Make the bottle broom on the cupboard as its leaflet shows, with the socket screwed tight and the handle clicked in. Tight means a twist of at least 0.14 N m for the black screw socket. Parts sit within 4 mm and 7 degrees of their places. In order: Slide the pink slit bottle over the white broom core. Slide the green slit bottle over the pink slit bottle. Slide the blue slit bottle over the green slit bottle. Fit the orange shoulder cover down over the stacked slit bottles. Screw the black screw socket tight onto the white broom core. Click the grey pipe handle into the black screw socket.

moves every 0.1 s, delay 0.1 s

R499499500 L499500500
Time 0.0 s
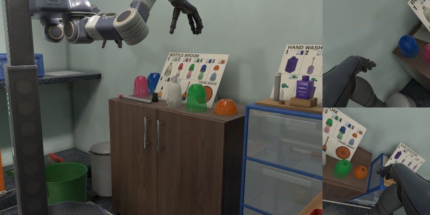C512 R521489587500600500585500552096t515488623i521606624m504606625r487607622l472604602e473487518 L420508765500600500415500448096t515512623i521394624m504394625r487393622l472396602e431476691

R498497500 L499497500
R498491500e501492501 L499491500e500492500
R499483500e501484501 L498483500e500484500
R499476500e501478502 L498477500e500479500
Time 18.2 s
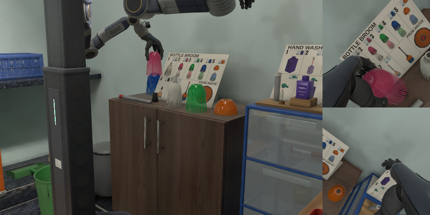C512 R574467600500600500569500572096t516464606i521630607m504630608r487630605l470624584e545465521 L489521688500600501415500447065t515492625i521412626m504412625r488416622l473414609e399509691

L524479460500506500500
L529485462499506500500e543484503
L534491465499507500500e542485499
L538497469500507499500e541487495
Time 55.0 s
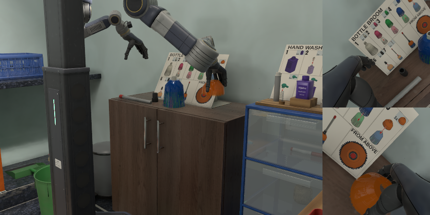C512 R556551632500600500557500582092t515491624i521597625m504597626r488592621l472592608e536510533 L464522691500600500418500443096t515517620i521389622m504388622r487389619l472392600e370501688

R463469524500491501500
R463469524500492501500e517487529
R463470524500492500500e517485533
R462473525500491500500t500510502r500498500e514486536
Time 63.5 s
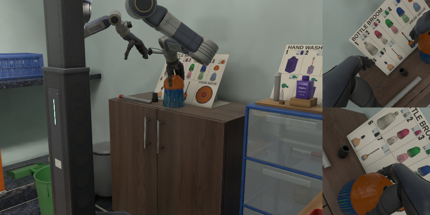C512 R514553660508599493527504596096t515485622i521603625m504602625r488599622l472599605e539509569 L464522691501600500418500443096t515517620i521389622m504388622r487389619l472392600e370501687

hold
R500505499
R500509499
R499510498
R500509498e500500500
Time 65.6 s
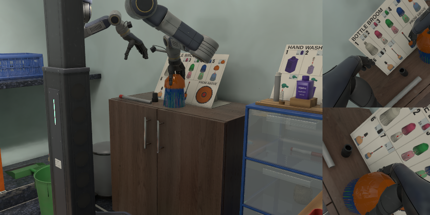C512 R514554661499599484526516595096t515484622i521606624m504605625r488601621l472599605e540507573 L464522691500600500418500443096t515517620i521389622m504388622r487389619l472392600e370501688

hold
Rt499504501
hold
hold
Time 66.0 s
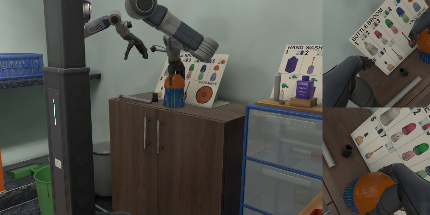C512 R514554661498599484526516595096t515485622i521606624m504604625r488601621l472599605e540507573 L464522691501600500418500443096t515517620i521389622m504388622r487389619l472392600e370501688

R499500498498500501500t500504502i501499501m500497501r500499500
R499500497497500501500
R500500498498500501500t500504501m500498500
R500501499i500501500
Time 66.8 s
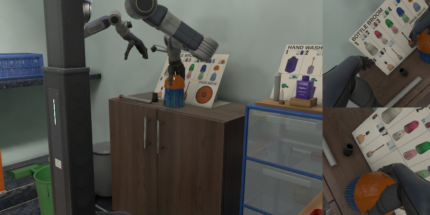C512 R514554661497598481526519595096t514484621i522607624m504605625r487602621l472599605e540506573 L464522691501600500418500443096t515517620i521389622m504388622r487389619l472392600e370501688

Ri499498501
L500500499
R500504497
hold
hold
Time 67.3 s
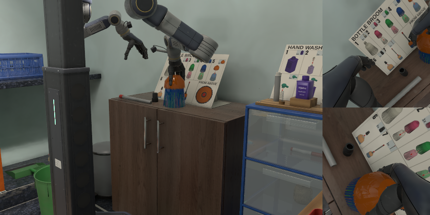C512 R514555661497598481525519595096t514484621i521606624m504604625r487601621l472599605e540507573 L464522691501600500418500443096t515517620i521389622m504388622r487389619l472392600e370501687

hold
R500501498t500502501m500499500
R500499498t500499500i501500500m500501500r500501500
R499499498t500498499i500502499m500502500r500502500l500502499
R499499498t500498499m500502500l500501500
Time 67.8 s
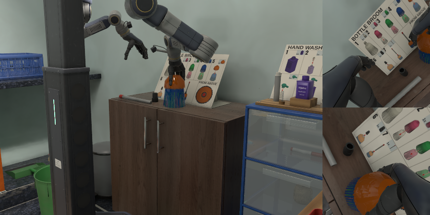C512 R513555661497598480526520595096t514483621i521606624m504605625r487602621l472599605e540507573 L464522691500600500418500443096t515517620i521389622m504388622r487389619l472392600e370501687

hold
Rt500501500i500499500m500503499r500503500
R500499499t500502501i500499501r500506500l500502499
Rt500503501m500502500r500506499l500504498
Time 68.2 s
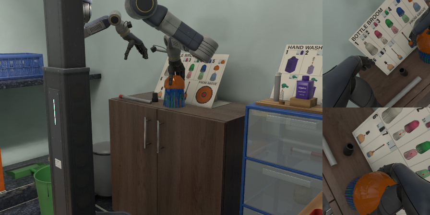C512 R513555660497598481526520595096t515482621i521607623m504607624r487604621l472599605e540507573 L464522691501600500418500443096t515517620i521389622m504388622r487389619l472392600e370501687

Rt502502501l500504498
Rt501503501
hold
Rt500504502
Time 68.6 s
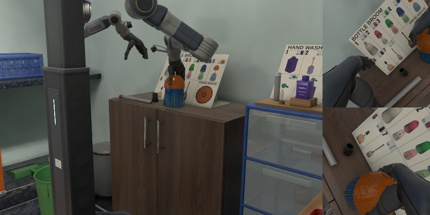C512 R513554660497598481526520595096t515483621i521608623m504609624r487609620l472603603e540507573 L464522691501600500418500443096t515517620i521389622m504388622r487389619l472392600e370501687

Rt500504502
R500499499t500504501
R500498499t500504501
R499498498501500499500i500498501
R499499498501500498500t500505501
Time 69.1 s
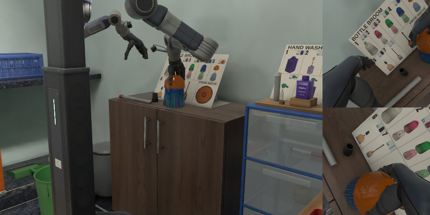C512 R514554660497598481526519595096t515484621i521608623m504609624r487609620l472603603e540507573 L464522691501600500418500443096t515517620i521389622m504388622r487389619l472392600e370501687

hold
R499500498i500497501
R499501498t500498498m500499500r500498501l500501499e502498499
R500502498501500500500t500502500i500496501m500498500r500493501l500498501
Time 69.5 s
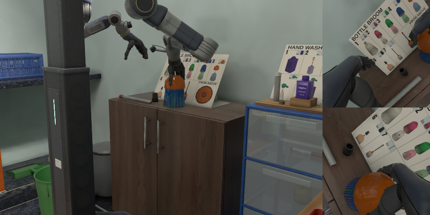C512 R513554660499598481526518595096t515488622i521606624m504609624r487609620l472603603e540506573 L464522691501600500418500443096t515517620i521389622m504388622r487389619l472392600e370501687

R500502499t500506502i500495502m500497501
R500502499t500509503i500495502m500497501
hold
Ri499494502
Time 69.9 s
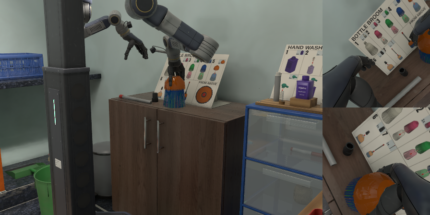C512 R513555660499598482526518595096t515488622i521605625m504606625r487603621l473599605e540507572 L464522691501600500418500443096t515517620i521389622m504388622r487389619l472392600e370501687

Rt500506501i499496501r500499500
Rt501503501i499497501
Rt501501501i500499501m501500500
Rt500499500m500501500
Rt500499500i500501500
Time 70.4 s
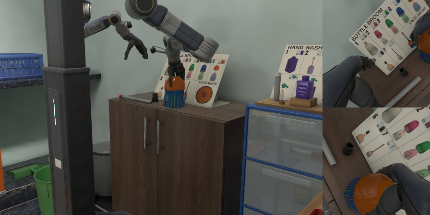C512 R513555660498598482526518595096t515487622i521603625m504605625r487602621l473599605e540507572 L464522691501600500418500443096t515517620i521389622m504388622r487389619l472392600e370501687

R499502499500500501500
R499505499499500502500t500499500
R500505499499500502500t500504502i500497501m500495500r500496500l500499501
R500505499t500506502i500495501r500493500l500496502
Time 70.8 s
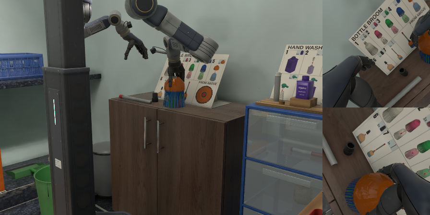C512 R513557660497598481526519595096t515486622i521604625m504606625r487602621l473599605e540507572 L464522691501600500418500443096t515517620i521389622m504388622r487389619l472392600e370501687

R500504499500500501500t500506502m500495500
R500503498r500498501
Rt499506502r500498501
hold
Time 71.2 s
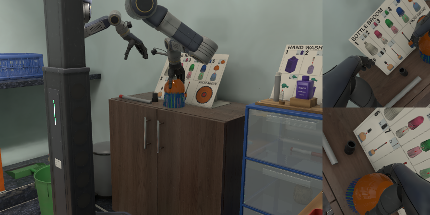C512 R513558660495598481525520595096t516485622i521601625m504603625r487599621l473596607e539508572 L464522691501600500418500443096t515517620i521389622m504388622r487389619l472392600e370501687

R499500499r500499500
hold
hold
Rt499506502i500498500 L501501499t500499501i500502501m500501501l499500500
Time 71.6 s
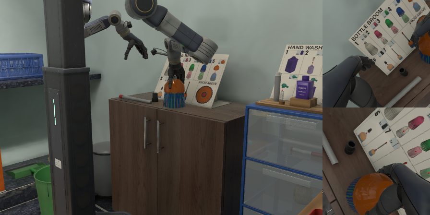C512 R513558660495598481525520595096t515484622i521602625m503604625r487600621l473595607e539508572 L464522691501600500418500443096t515517620i521389622m504388622r487389619l472392600e370501687

Rt500503501i500499500m500498500r500499500 L508513499500503500500t500491504i500510504m500509503r500508503l500510506
Rt500501500i500499500m500499500r500499500 L516527500500507500500t500487504i500513504m500512503r500511503l500512507
Rt500500499i500501500m500501500r500501500l500501499 L522537500500510500500t500486503i500512503m500512502r500510502
R500497499t500498499m500503500r500503500l500503499 L525542500501512500500i500510500m500512500r500511501l501510504e511512497
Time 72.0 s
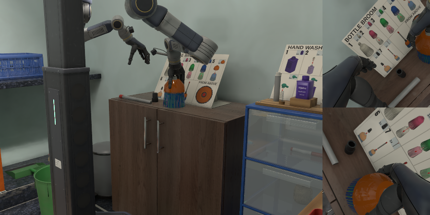C512 R513559660495598481525520595096t516482621i521603625m503605625r487601621l473595607e539508572 L470533692500600499413500450090t515506624i521401626m504400625r487398622l472403606e373505686

R500482499t500497498i500504499m500504499l500504498 L526544500501512500500t500497500i500511500m500512500r500512500l500511503
R500466499t500493496i500511495m500509496r500513496l499512494 L525544500500512500500t500496500i500510500m500512500r500512500l500510502
R500454498t500495497i500511494m501509495r500514495l499516490e511479508 L525545500500512500500t500489500i500512500m500512500r500511500l500507501
R502450495t501498498e512476506 L525544500501512499500t500489500i500509500m500506500r500511500l500505500
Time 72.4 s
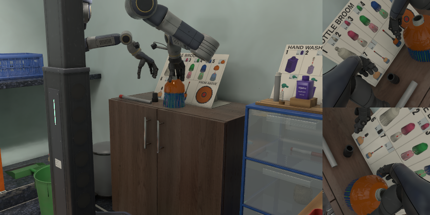C512 R513546660495598481525519595096t516476617i521612621m503613621r487612618l473604602e542503574 L482552692499600499406499467069t515498625i521415626m504415625r487413622l472415609e379510686

R511457484502498500500r501504498e512483488 L522537499501510499500t500490500i500504500m500505500r500505500
R521468471503497499500t500501500l499505496 L517529500500508499500t500499500i500502500m500502500r500504500
R528479461504496499500t499501501 L510516499t501486499i500509499m500507499
R530487456504496500500 Lt500497500i500501500m500502500
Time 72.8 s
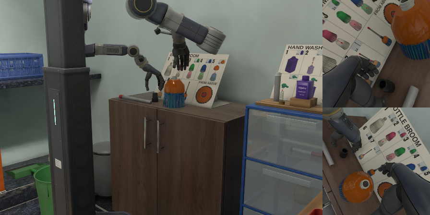C512 R520532652497599484523516596096t516477617i521615618m504616620r488616616l472610598e546498568 L489565693499600499402499478056t515490625i521420626m504419625r487419622l472418609e385512686

R531490456504496500500t500501500e496504442 L500499499501500500500t500497500i500499500
R531490457504495499500t499501500e492501443
R531490457504495499500e487501446 L499499500
R531490457504496500500
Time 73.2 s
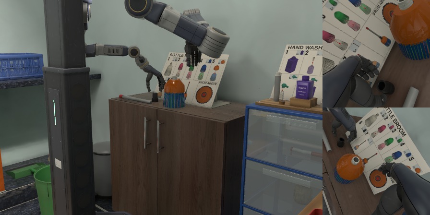C512 R535527630499600492515508599096t515478618i521615618m504616620r488616616l472610598e542501536 L489565692499600500402499479050t515485625i521421625m504421625r487420622l472418609e386512686

R532490457504496500500
R530490458504495499500
R526491463504496499500
R521493471503497500500
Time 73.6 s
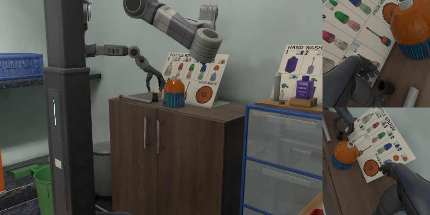C512 R548523613500600499509501600096t515478618i521615618m504616620r488616616l472610598e532503519 L489565692499600500402499479050t515486625i521421625m504421625r487420622l472418609e385512686

R512496484e494497489
hold
hold
hold
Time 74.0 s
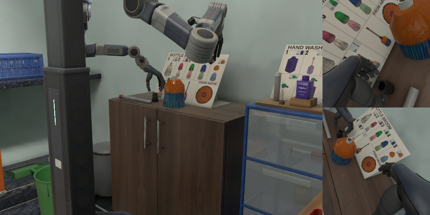C512 R552522609500600500508500600096t515478618i521615618m504616620r488616616l472610598e530502516 L489565692499600500402499479050t515486625i521421625m504421625r487420622l472418609e386512686

hold
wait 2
L500500499
R498499500
L499499499
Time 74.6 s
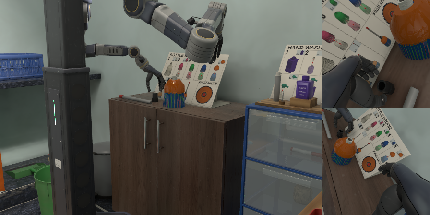C512 R552522609500600500508500600096t515478618i521615618m504616620r488616616l472610598e531502516 L489565692499600500402499479050t515486625i521421625m504421625r487420622l472418609e386512686

hold
R499500499
L499507500
L500519500500500499500
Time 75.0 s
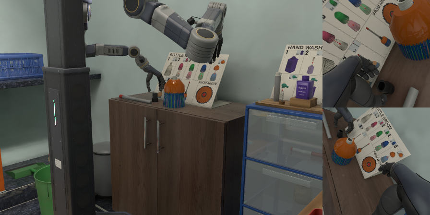C512 R551522609500600500508500600096t515478618i521615618m504616620r488616616l472610598e530502516 L489566692499600500402500479050t515486625i521421625m504421625r487420622l472418609e386513686

L500527500
L499529499e503507495
L499522499e503504497
L499510499e502502498
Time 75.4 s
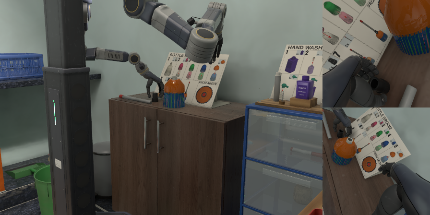C512 R551522609500600500508500600096t515478618i521615618m504616620r488616616l472610598e530502516 L490576692500600500402500479050t515486625i521421625m504421625r487420622l472418609e386516683

Le501501500
hold
hold
Lt500495500i500505500m500505500r500505500l500505500
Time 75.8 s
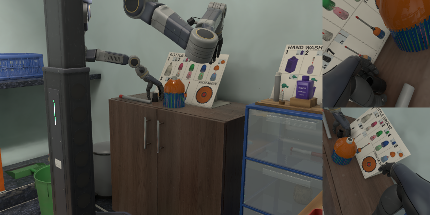C512 R551522609500600500508500600096t515478618i521615618m504616620r488616616l472610598e530503516 L490578692500600500402500479050t515486625i521421625m504421625r487420622l472418609e386516683

hold
L499500500i500505500m500505500r500505500l500505500
Lt500496500i500505500m500505500r500505500l500505500
Lt499496500i500505500m500505500r500505500l500505500
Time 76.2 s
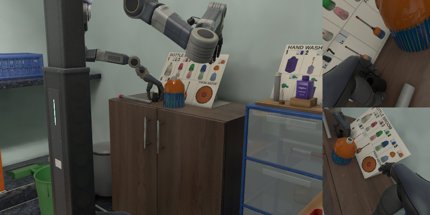C512 R551522609500600500508500600096t515478618i521615618m504616620r488616616l472610598e531502516 L490578692500600500402500479040t516481625i521426625m504426625r487425622l472424609e386516683

Lt499495500i500505500m500505500r500505500l500505500
Lt500495500i500505500m500505500r500505500l500505500
Lt500498500i500505500m500505500r500505500l500505500
Lt501491498i500504499m500502499r500506500l500505500
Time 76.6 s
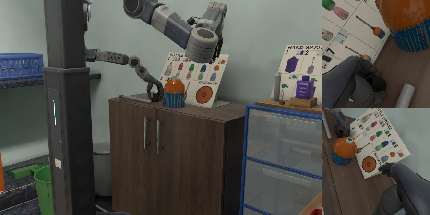C512 R551522609500600500508500600096t515478618i521615618m504616620r488616616l472610598e530502516 L490578692500600500402500479031t515477625i521431626m504431626r487432622l472430609e386516683

Lt502475493i500511497m500505498
Lt504461484i499518493m500509496
Lt504460482i499522492m500512495
L499491499t504461483i499524492m501515495r500502500l500502500
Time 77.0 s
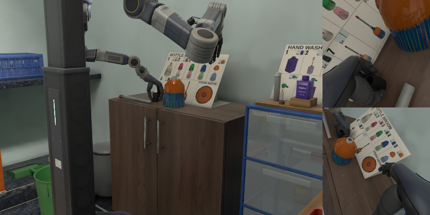C512 R551522609500600500508500600096t515478618i521615618m504616620r488616616l472610598e531502516 L490579692500600500402500479027t516473624i521431625m504431626r487437622l472434609e386516683

L500477499500498500500t503463484i499526491m501516494
L504465494500491500500
L509459487500480500500
L513458482500470500500
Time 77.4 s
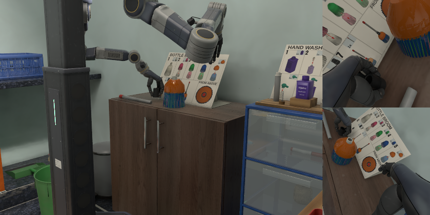C512 R551522609500600500508500600096t515478618i521615618m504616620r488616616l472610598e530502516 L491568690500600500405500469027t515472624i521431626m503431626r487438622l472436609e388518682

L515460480500463500500e541512495
L516462479500461500500e554505499
L517464479500460500500e564499500
L517467478500460500500e570493497
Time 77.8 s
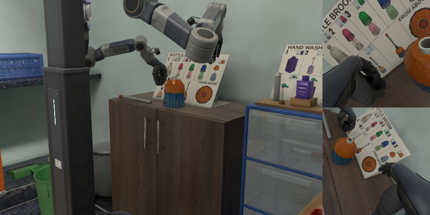C512 R551522609500600500508500600096t515478618i521615618m504616620r488616616l472610598e531502516 L498551682500600499435500424027t515472624i521431626m503431626r487438622l472436609e410521681

L516471478500461500500e571487492
L514478480500466501500
L511486483500476500500e544472503
L507491488500483500500e533450523
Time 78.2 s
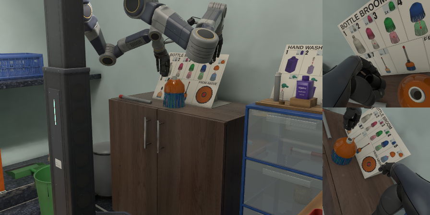C512 R552522609500600500508500600096t515478618i521615618m504616620r488616616l472610598e531502516 L505540673500600499483499402027t515472624i521431626m503431626r487438622l472436609e434513679

L504493493500484501500e529441525
L504493493500484501500e528447513
L507491489499479500500e533448501
L512490483499470500500e542442488
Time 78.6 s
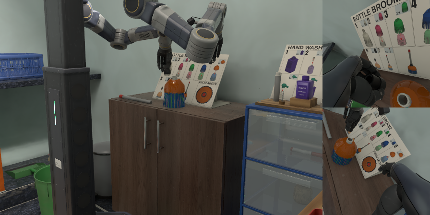C512 R551522609500600500508500600096t515478618i521615618m504616620r488616616l472610598e530502516 L507537670500600500504500400027t515472624i521431626m503431626r487438622l472436609e444495685

L515487480500464500500e544443476
L516486479500462500500e541453466
L512495482499468500500e530470468
L506508489499480500500e517489478
